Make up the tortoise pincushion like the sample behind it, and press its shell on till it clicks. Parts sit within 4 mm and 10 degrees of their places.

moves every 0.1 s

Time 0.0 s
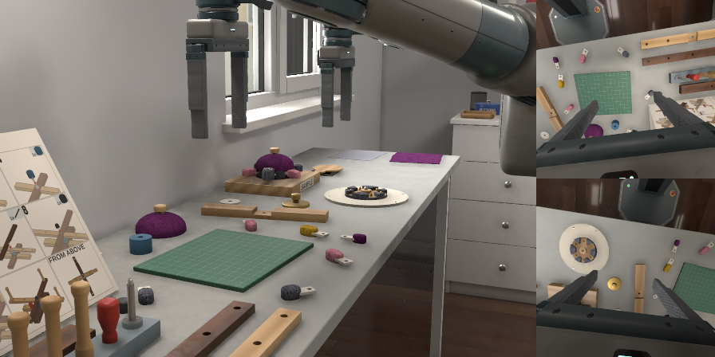C512 R539545626500600500460500408128e589489693 L479535511500600500460500408128e515481435

R501499500 L501499500
B498496494
B494485479
B489471462
B484461449
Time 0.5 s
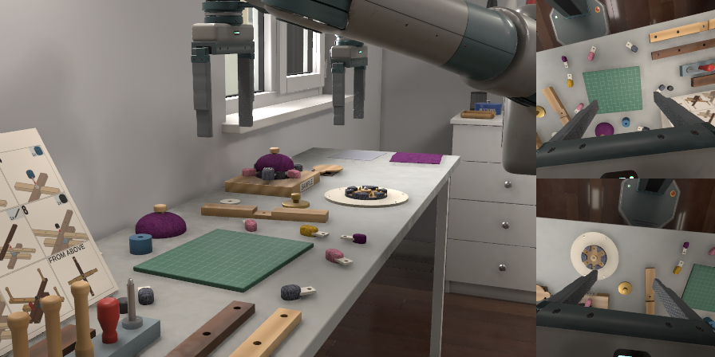C512 R551545638501600501453501412128e603489700 L482536528501600501453501412128e513481447

L506495507 B483458445
B485463451
B489474466
R496499493 B495489485
hold
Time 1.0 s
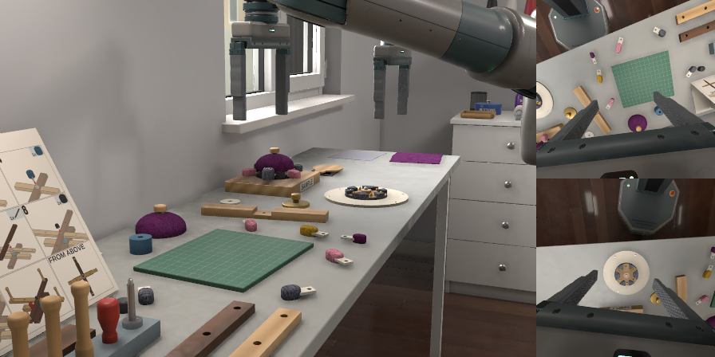C512 R577545660499600499442499418128e639489716 L495534560500600500442499418128e514481478

hold
hold
hold
hold
hold
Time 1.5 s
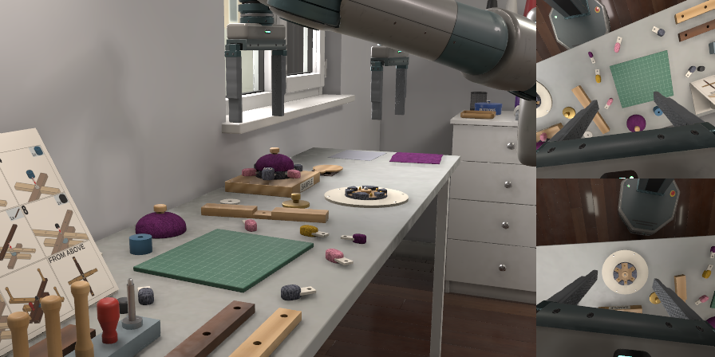C512 R576545660500600500442500418128e638489715 L494535560500600500442500418128e513481478

hold
hold
hold
hold
hold
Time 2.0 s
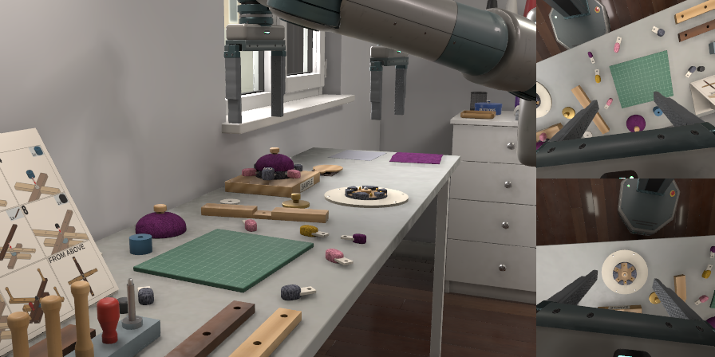C512 R575545659500600500442500418128e638489715 L493535559500600500442500418128e513481478

R497505486500505500460
R492511472500511500460e476499489
R487518456500526500460e463495481
R485521449500540500460e458492476
R485522445500550500460
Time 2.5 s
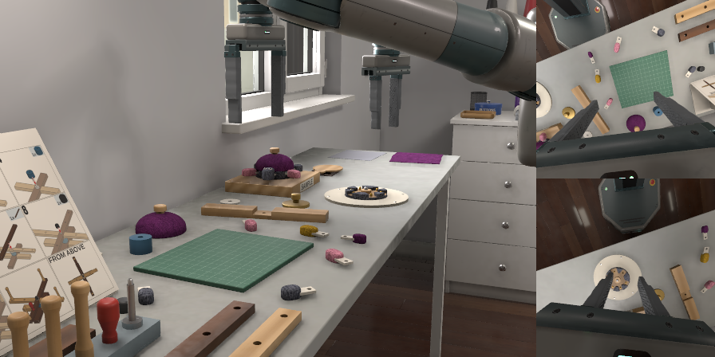C512 R570552645501600500419501442047e628488710 L493535559500600500442500418128e513481478

R485523445500554501479
R485522445500557501500
R484523445500558501500
R484523444499559501500e455502461
R483523444499559501500e457502459
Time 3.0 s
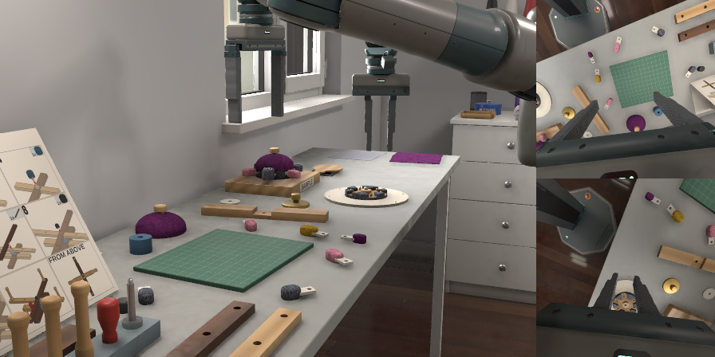C512 R564561623500600501401500514036e607487695 L493535559500600500442500418128e513481478

R483523443499560501500
R484524442500561501500
R483524441500562501500
R483525441500562501500
R483524441499562501500
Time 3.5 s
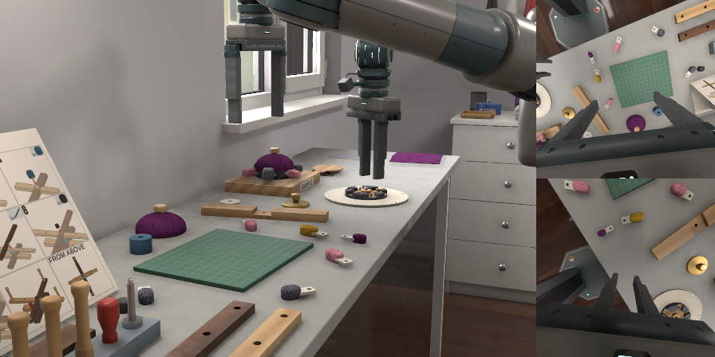C512 R555573596501600501459500591036e589489674 L493535559500600500442500418128e513481478

R483524441499562501500
R482525441500560501500e472513444
R482528440500556501500e474515440
R485531446500545501500
R489533461500528501500
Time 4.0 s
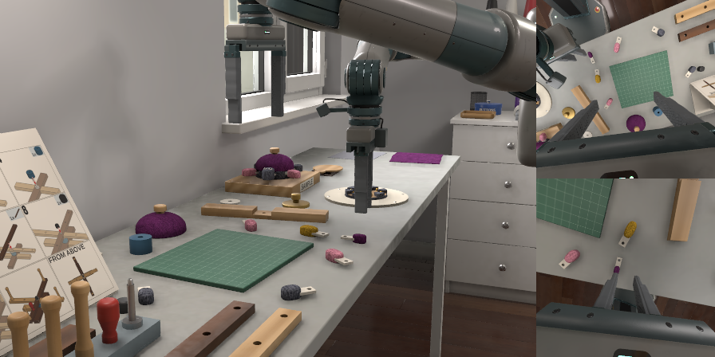C512 R546585571501600501538499593036e576495649 L493535559500600500442500418128e513481478

R495529478499513501500
R498518492
hold
hold
hold
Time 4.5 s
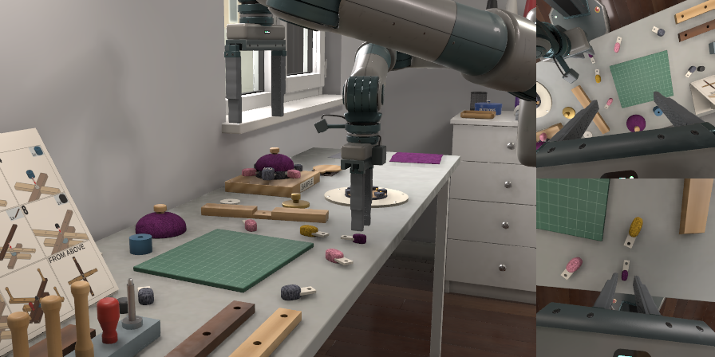C512 R545591567500600500544500590036e574501644 L493535559500600500442500418128e513481478

hold
hold
hold
R503498501
hold
hold
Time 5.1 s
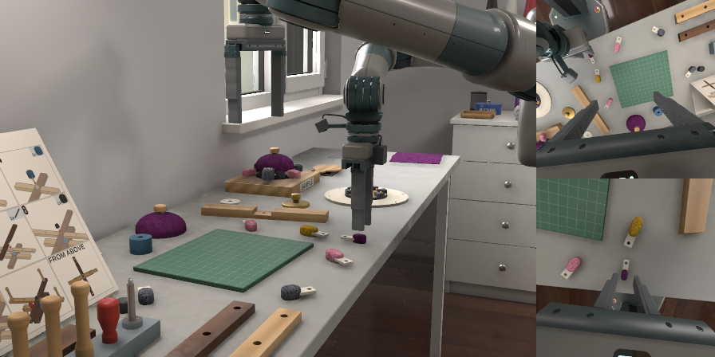C512 R546591567500600500544500590036e574501644 L493535559500600500442500418128e513481478

hold
R500506499 L495507490500496500460
R498513498 L488515478500489500460
R498518498501499500500 L479525464500474500460
R499517499 L473531455500459500460
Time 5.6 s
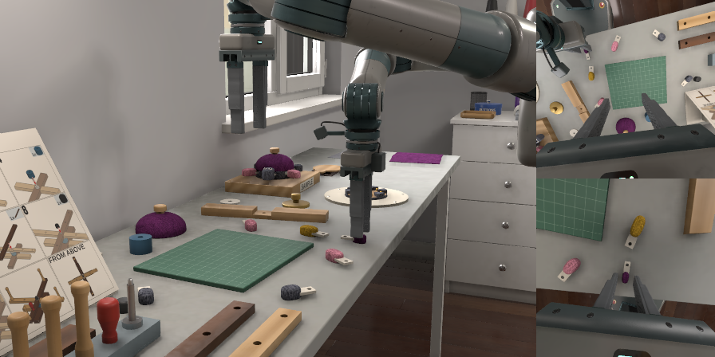C512 R545596567500600500543500590036e574503643 L488541551501600500458501409059e515484473

R501512500 L470534450500448500470e513521468
R502507500 L470535449499443501500e514519470
L470535450499441501500e513518474
R501501501499500501464 L471535450499441501500e512519477
L470535449500441501500e513518477
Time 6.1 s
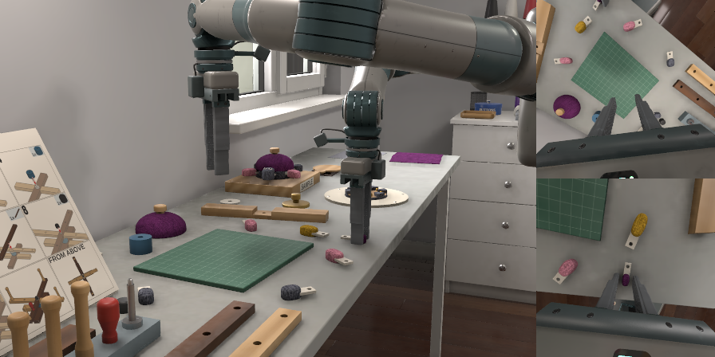C512 R545599567500600500543500590017e574505642 L474557530501600500542500409044e520493460

R501499501500500500500 L469535448500441501500
L469535448500441501500
L470535449499441501500
R501499500 L470535450499441501500
R501497500 L470535450499442501500
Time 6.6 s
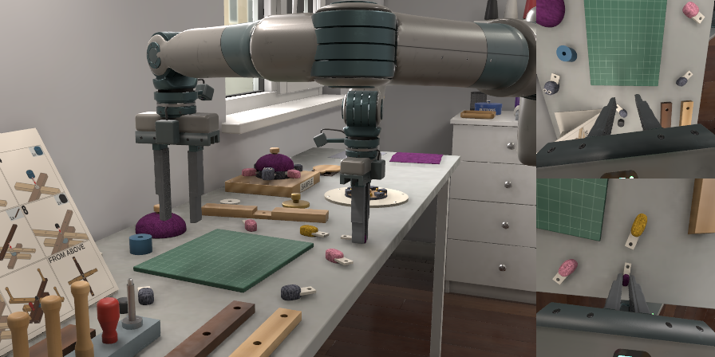C512 R545599567500600500543500590015e574505642 L460573507501600500597499475044e525500453

R501485500 L470537450499446501500
R501472504500498500500 L472538452500453501500e498507503
R502463520500488500500 L479537464500468501500
R502463539500476500500 L487532478
R503473554500461500500 L495520491499495501500
